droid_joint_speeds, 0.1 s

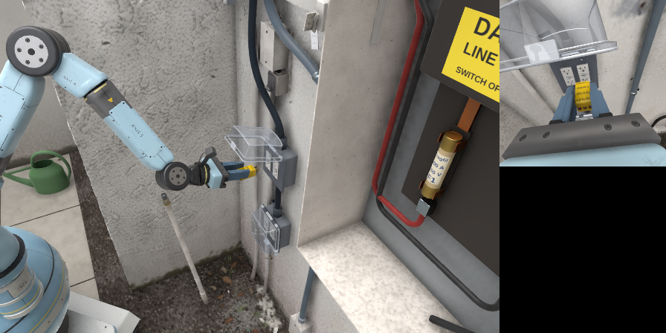R joints -63 37 -41 118 -28 -53 -143, 792 438 992, 68 69 -27, 71 -70 0, 29. Camera 1093 -384 1748, -24 72 -65, 95 32 0

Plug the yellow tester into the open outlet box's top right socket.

[0.00, 0.00, 0.00, 0.00, 0.00, 0.00, 0.00, 0.99]
